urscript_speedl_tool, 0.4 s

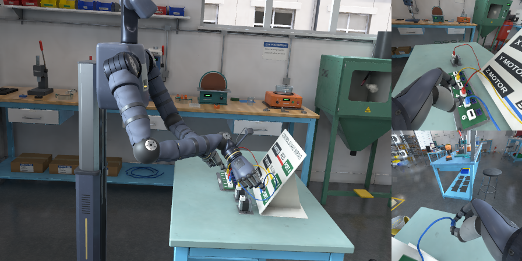R 274 521 1300, 67 75 4, 4 1 -100, 4, tips 15 33 124, 16 59 126, 7 45 64, -10 43 56, -22 42 51. L 167 594 1681, 64 77 6, 4 4 -100, 8, tips 15 -31 124, 15 -65 125, 6 -44 67, -10 -41 60, -22 -40 54. Base. Camera 679, 1 24 97, 100 -6 0

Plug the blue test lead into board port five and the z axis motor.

speedl(in_tool([-0.060, -0.179, 0.009, 0.00, 0.00, 0.00]), a=5) # right
rq_move(255) # right
set_thumb([0.000, 0.000, 0.000]) # right
set_index([0.000, 0.000, 0.000]) # right
set_middle([0.000, 0.000, 0.000]) # right
set_ring([0.000, 0.000, 0.000]) # right
set_little([0.000, 0.000, 0.000]) # right
speedl(in_tool([0.018, -0.161, -0.124, 0.00, 0.00, 0.00]), a=5) # left
rq_move(231) # left
set_thumb([0.000, 0.000, 0.000]) # left
set_index([0.000, 0.000, 0.000]) # left
set_middle([0.000, -0.001, 0.008]) # left
set_ring([0.000, 0.000, 0.003]) # left
set_little([0.000, 0.002, 0.006]) # left
set_base([0.000, 0.000, 0.000])
